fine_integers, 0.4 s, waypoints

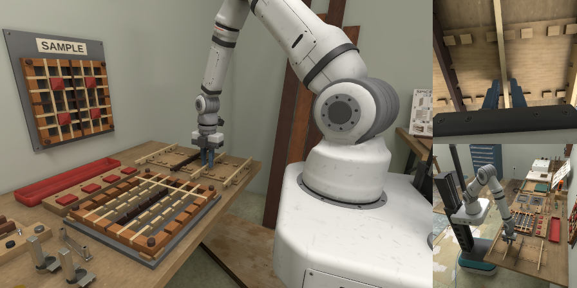R 454 -250 25, 0 0 -100, -99 14 0, 19. Base. Camera 163 481 361, 31 -90 -31, -94 -33 1
45358,-24996,2527,-20547,23722,26,1875,0,0,0

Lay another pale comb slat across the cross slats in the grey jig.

45319,-25235,1797,-20568,23724,-8,1875,0,0,4
